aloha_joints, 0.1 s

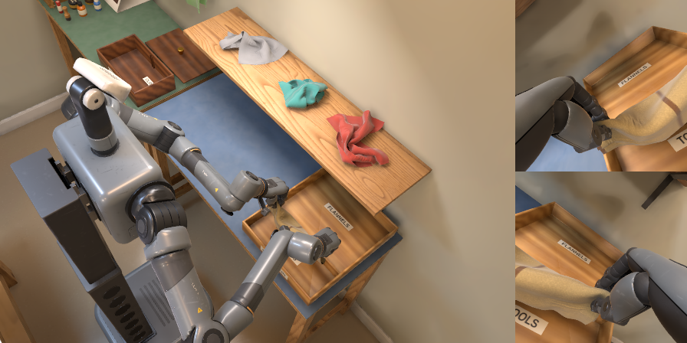R joints -29 67 9 125 47 -47 29, 460 -424 992, 6 4 -100, 100 -1 6, 0, tips 16 37 123, 24 53 124, 6 54 126, -13 48 121. L joints 47 -5 -72 87 2 -94 86, 456 -222 992, 6 -5 -100, -100 1 -6, 0, tips 17 -38 123, 24 -54 125, 6 -53 125, -13 -47 121. Torso joints 762. Base. Camera -111 -728 2259, 39 42 -82, 78 -62 5
[0.815, -0.087, -1.259, 1.519, 0.031, -1.649, 1.507, 0.00, 0.017, -0.038, 0.123, 0.024, -0.054, 0.125, 0.006, -0.053, 0.125, -0.013, -0.047, 0.121, -0.505, 1.161, 0.150, 2.190, 0.816, -0.826, 0.506, 0.00, 0.016, 0.037, 0.123, 0.024, 0.053, 0.124, 0.006, 0.054, 0.126, -0.013, 0.048, 0.121, 0.762, 0.000, 0.000, 0.000]

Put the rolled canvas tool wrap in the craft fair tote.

[0.857, -0.099, -1.296, 1.476, 0.073, -1.624, 1.558, 0.00, 0.022, -0.072, 0.105, 0.022, -0.032, 0.114, 0.006, -0.041, 0.119, -0.013, -0.048, 0.121, -0.513, 1.161, 0.151, 2.157, 0.836, -0.798, 0.473, 0.00, 0.022, 0.070, 0.107, 0.022, 0.032, 0.114, 0.006, 0.040, 0.118, -0.013, 0.048, 0.121, 0.761, 0.000, 0.000, 0.000]
